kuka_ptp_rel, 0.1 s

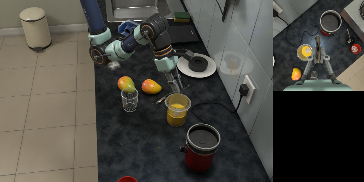R joints 45 10 127 1 -110 -7, 312 -309 262, 34 -31 -89, -62 -78 4, 10. Torso joints 479. Camera 70 -1102 1004, 9 73 -68, 99 -12 0

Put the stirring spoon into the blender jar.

PTP_REL {A1 -3.51, A2 -1.25, A3 1.02, A4 -1.89, A5 3.97, A6 3.03}
GRIP(0.0)
